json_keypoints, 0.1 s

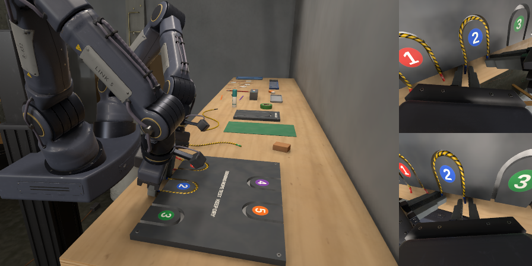R 322 -272 880, -23 38 -90, -11 -93 -36, 13. L 333 -197 878, -15 -34 -93, -43 -82 37, 13. Base. Camera 489 -828 1215, -9 94 -33, 100 9 -1
{"right": {"points": [349.4, -317.1, 988.1, 323.8, -256.5, 886.3, 320.1, -287.1, 874.4]}, "left": {"points": [351.7, -156.8, 989.0, 326.4, -210.9, 883.6, 340.4, -184.0, 871.5]}, "base": [0.0, 0.0, 0.000]}

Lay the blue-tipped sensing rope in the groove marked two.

{"right": {"points": [338.4, -314.1, 992.3, 312.7, -253.7, 890.5, 309.1, -284.3, 878.6]}, "left": {"points": [342.6, -149.1, 991.2, 314.0, -209.3, 888.6, 334.4, -170.0, 870.9]}, "base": [0.1, 0.0, 0.000]}
